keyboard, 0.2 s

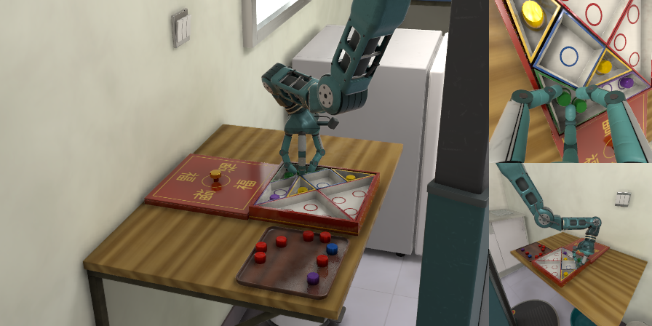R 120 781 1572, -3 93 -38, -90 -19 -39, 28, tips 0 -24 152, 16 9 149, -22 13 152. Base. Camera 820, -2 43 90, 100 4 0

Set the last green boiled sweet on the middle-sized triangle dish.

> z2 index 1 1 0
